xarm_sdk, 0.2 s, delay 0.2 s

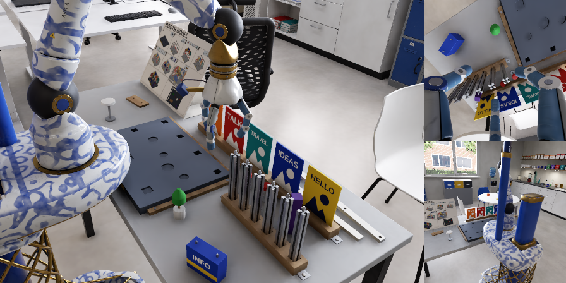R 376 -233 261, -1 0 -100, 82 57 0, 84, tips 0 -55 147, 42 24 147, -42 24 147. Base. Camera -68 -880 735, 46 71 -54, 84 -54 2
arm.set_servo_cartesian([375.7, -233.1, 261.4, -179.8, -0.3, 124.5])
arm.set_gripper_position(504)
arm.move_thumb(0.0, -54.9, 147.0)
arm.move_index(41.6, 23.6, 147.0)
arm.move_middle(-41.5, 23.6, 147.0)
base.move(0.0, 0.0, 0.0)

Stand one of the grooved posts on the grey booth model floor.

arm.set_servo_cartesian([417.6, -226.1, 226.9, -180.3, 0.0, 101.0])
arm.set_gripper_position(315)
arm.move_thumb(0.0, -39.0, 147.0)
arm.move_index(27.6, 15.9, 147.1)
arm.move_middle(-27.6, 15.9, 147.1)
